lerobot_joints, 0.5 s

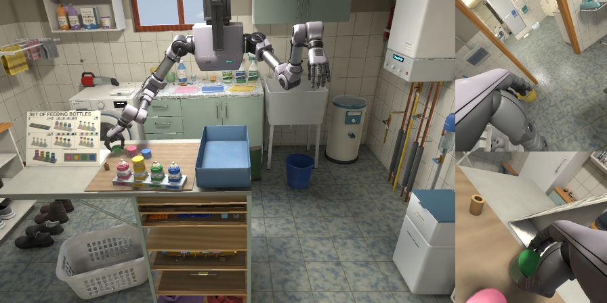R joints -14 40 94 2 -71 82, 368 -593 54, 0 0 -100, 35 -94 0, 43, tips 13 18 124, 23 75 125, 5 77 125, -11 40 59, -27 38 54. L joints 57 27 95 27 -114 3, 593 425 471, 0 0 -100, -100 0 0, 96, tips 15 12 123, 26 -105 124, 5 -106 125, -16 -106 122, -40 -102 103. Torso joints 788. Base. Camera 1954 79 851, -88 -2 -47, -1 100 -3
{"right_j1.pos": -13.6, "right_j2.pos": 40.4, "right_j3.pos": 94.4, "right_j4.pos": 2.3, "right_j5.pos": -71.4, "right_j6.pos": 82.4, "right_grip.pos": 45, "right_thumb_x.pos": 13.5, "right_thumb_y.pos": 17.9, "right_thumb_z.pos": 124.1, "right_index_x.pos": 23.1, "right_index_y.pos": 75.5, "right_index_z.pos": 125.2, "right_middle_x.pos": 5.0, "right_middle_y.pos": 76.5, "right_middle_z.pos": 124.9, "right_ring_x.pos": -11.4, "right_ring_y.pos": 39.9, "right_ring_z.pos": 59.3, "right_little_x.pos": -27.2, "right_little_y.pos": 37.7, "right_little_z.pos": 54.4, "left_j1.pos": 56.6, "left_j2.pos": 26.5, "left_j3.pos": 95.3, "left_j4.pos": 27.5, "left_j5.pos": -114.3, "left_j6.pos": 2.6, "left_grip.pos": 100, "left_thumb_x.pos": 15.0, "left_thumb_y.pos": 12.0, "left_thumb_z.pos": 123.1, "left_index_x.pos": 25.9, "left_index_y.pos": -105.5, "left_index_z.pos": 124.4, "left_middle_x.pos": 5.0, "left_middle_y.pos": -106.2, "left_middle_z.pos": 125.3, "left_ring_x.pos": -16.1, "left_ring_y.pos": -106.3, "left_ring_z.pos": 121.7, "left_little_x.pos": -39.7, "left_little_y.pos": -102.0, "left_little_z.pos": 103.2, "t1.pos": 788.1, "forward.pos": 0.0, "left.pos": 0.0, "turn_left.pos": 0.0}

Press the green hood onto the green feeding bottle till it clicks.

{"right_j1.pos": -1.9, "right_j2.pos": 32.8, "right_j3.pos": 101.6, "right_j4.pos": -0.3, "right_j5.pos": -81.5, "right_j6.pos": 64.6, "right_grip.pos": 29, "right_thumb_x.pos": 17.7, "right_thumb_y.pos": 52.4, "right_thumb_z.pos": 113.4, "right_index_x.pos": 22.1, "right_index_y.pos": 57.5, "right_index_z.pos": 121.2, "right_middle_x.pos": 5.0, "right_middle_y.pos": 58.9, "right_middle_z.pos": 119.3, "right_ring_x.pos": -11.5, "right_ring_y.pos": 41.1, "right_ring_z.pos": 56.7, "right_little_x.pos": -27.3, "right_little_y.pos": 39.3, "right_little_z.pos": 51.8, "left_j1.pos": 56.6, "left_j2.pos": 26.5, "left_j3.pos": 95.3, "left_j4.pos": 27.5, "left_j5.pos": -114.3, "left_j6.pos": 2.6, "left_grip.pos": 100, "left_thumb_x.pos": 15.0, "left_thumb_y.pos": 11.9, "left_thumb_z.pos": 123.1, "left_index_x.pos": 25.9, "left_index_y.pos": -105.4, "left_index_z.pos": 124.4, "left_middle_x.pos": 5.0, "left_middle_y.pos": -106.2, "left_middle_z.pos": 125.3, "left_ring_x.pos": -16.1, "left_ring_y.pos": -106.3, "left_ring_z.pos": 121.7, "left_little_x.pos": -39.7, "left_little_y.pos": -102.0, "left_little_z.pos": 103.2, "t1.pos": 788.0, "forward.pos": 0.0, "left.pos": 0.1, "turn_left.pos": 0.0}
